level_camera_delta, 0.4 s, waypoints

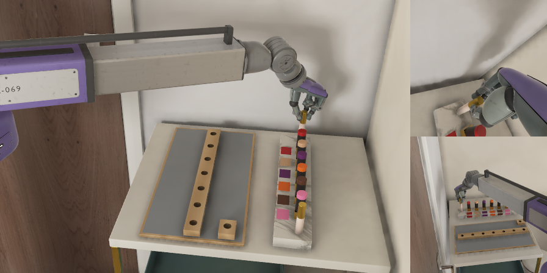R 256 689 1147, 0 100 0, 87 0 49, 8, tips 15 37 121, 23 61 123, 6 59 123, -8 29 64, -17 31 56. Base. Camera 1619, 0 55 83, 100 0 0

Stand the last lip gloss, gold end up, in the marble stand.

R499509500500500500492t500511496i499495499m500492497r500500499l500500501 B500500500
